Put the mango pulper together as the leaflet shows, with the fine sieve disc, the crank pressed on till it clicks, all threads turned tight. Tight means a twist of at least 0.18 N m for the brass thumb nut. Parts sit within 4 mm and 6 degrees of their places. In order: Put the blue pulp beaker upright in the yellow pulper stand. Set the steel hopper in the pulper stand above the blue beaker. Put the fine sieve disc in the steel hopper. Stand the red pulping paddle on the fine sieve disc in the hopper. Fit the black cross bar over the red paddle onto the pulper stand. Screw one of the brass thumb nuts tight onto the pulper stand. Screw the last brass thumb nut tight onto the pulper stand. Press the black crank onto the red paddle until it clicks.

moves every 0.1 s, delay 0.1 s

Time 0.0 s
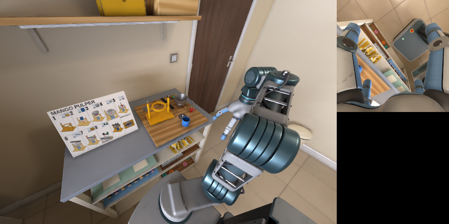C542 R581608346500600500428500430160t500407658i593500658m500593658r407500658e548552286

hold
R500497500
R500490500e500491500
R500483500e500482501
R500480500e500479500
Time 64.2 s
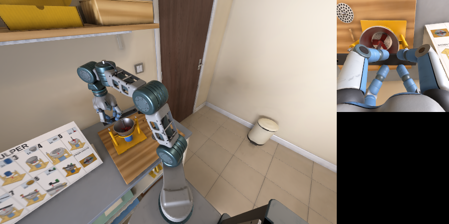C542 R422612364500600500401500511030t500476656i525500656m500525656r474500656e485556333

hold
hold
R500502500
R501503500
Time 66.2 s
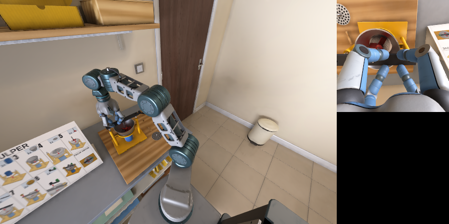C542 R422619364500600500401500512030t500476656i525500656m500525656r474500656e487563337

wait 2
R500499500
R500497500
R500496500500501500500
hold
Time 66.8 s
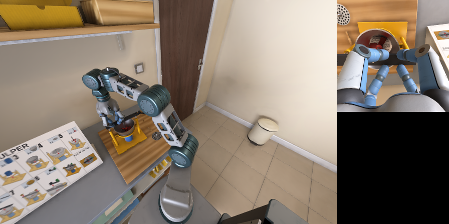C542 R422619364500600500401500512030t500476656i525500656m500525656r474500656e487562337

R499500500
R500502500
R500504500
R500505500
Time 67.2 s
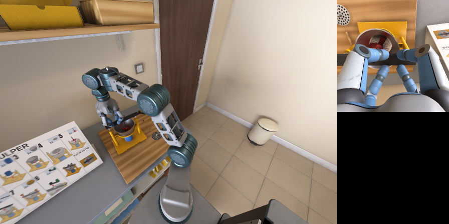C542 R422619364500600500401500513030t500476656i525500656m500525656r474500656e487562337

R499505500
R500500500
hold
hold
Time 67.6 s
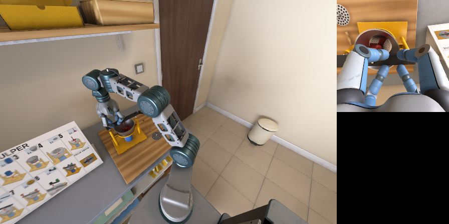C542 R422619364500600500401500513030t500476656i525500656m500525656r474500656e487563338

hold
hold
hold
R500499500
R500497500500501500500
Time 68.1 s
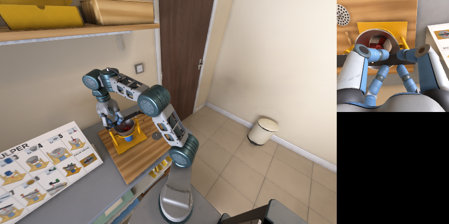C542 R422619364500600500401500513030t500476656i525500656m500525656r474500656e487563337

R499496500500502500500
hold
R500500500500501500500
R500502500
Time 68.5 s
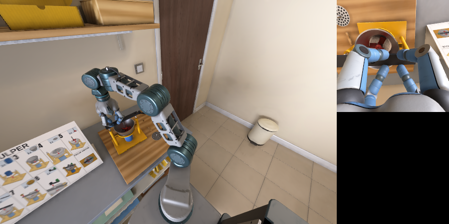C542 R422618364500600500401500515030t500476656i525500656m500525656r474500656e487561337

R500504500
R499505499
R499505499
R500500500
